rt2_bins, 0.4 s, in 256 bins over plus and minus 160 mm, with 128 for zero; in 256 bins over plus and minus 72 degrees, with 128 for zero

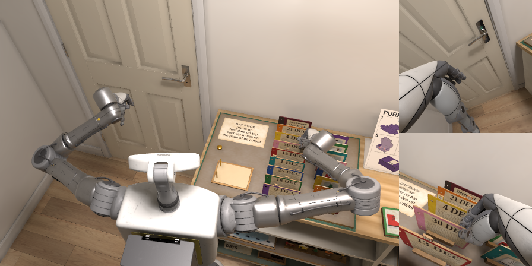R 608 -472 124, 4 27 -96, 99 -15 0, 0, tips 17 43 134, 25 57 136, 7 57 135, -12 58 130. L 585 335 291, 0 0 -100, -100 0 0, 104, tips 9 10 133, 25 -112 135, 7 -113 135, -11 -113 131. Base. Camera -467 -243 1523, 61 14 -78, 15 -99 -6

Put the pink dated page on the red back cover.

0 131 128 147 128 130 128 255 128 128 128 128 128 128 128 128 128 128 128 128 128 128 128 128 128 128 0 128 128 128 128 128 128 128 128 128 128 128 128 128 128 128
